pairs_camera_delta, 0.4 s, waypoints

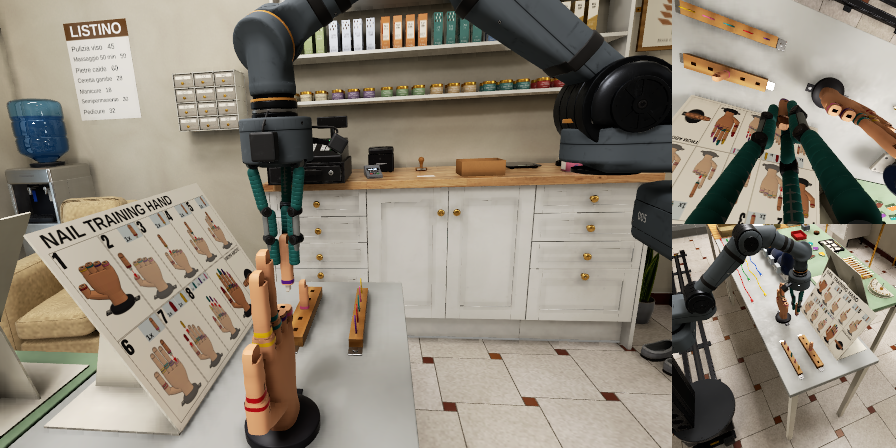R -75 45 579, 4 97 24, 80 11 -59, 18. Base. Camera 1127, -4 -97 -24

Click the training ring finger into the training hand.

position x=-2 y=-19 z=-87 rotation rx=-0.1 ry=+0.0 rz=+0.0 grip=-9 | base forward=+0 left=+0 turn_left=+0.0
